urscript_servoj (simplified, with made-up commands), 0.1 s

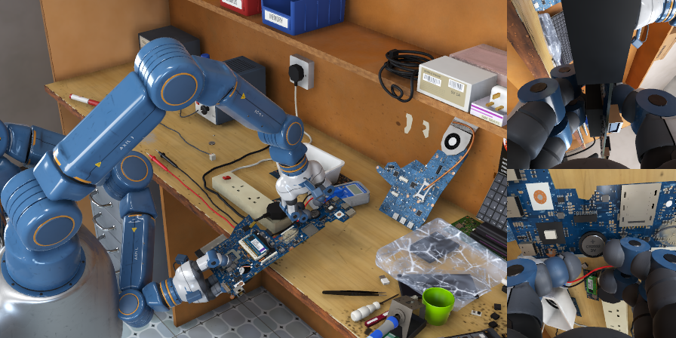R joints 1 37 -9 96 -29 27 -155, 577 -268 935, 34 -4 -94, -92 22 -34, 16, tips 0 -20 108, 15 18 109, -15 18 109. L joints -6 117 30 93 140 110 -67, 376 -234 839, 86 -39 33, -34 3 94, 7, tips 0 19 115, 16 -11 120, -15 -10 119. Torso joints 169. Camera -288 -1274 1800, 50 70 -50, 81 -59 -2
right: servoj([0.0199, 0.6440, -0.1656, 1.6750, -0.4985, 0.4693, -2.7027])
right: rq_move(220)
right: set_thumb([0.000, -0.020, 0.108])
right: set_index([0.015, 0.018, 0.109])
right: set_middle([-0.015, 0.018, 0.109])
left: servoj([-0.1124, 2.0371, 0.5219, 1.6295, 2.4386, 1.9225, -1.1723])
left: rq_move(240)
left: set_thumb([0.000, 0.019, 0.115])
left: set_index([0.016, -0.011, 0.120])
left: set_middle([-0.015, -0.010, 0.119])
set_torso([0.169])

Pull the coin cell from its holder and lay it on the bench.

right: servoj([0.0371, 0.6568, -0.1520, 1.6650, -0.4915, 0.4683, -2.7183])
right: set_middle([-0.015, 0.019, 0.110])
left: servoj([-0.1136, 2.0370, 0.5203, 1.6271, 2.4348, 1.9251, -1.1724])
left: rq_move(255)
left: set_thumb([0.000, -0.002, 0.099])
left: set_index([0.017, 0.012, 0.103])
left: set_middle([-0.016, 0.011, 0.104])
